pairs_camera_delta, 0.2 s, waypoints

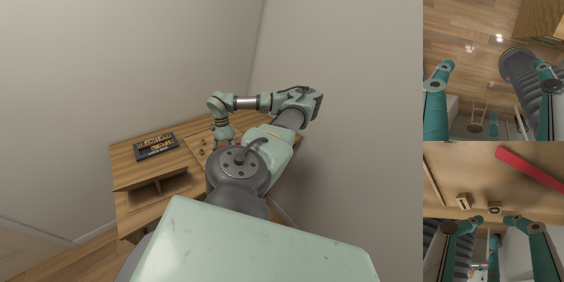R 77 62 650, 21 88 43, 97 -23 -1, 41, tips 0 -29 147, 24 14 146, -24 14 146. L -429 324 127, 0 73 68, 27 -66 70, 142, tips 0 82 147, 71 -41 147, -71 -41 147. Base. Head -74 43. Camera 1412, 0 -73 -68

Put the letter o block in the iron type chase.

R: position x=+4 y=+8 z=+7 rotation rx=-0.3 ry=-0.7 rz=-1.1 grip=-1 index index_x=+0 index_y=+1 index_z=+0 middle middle_x=+0 middle_y=+0 middle_z=+0 | L: position x=+0 y=+0 z=+0 rotation rx=+0.1 ry=+0.0 rz=+0.0 | base forward=+0 left=+0 turn_left=+0.0
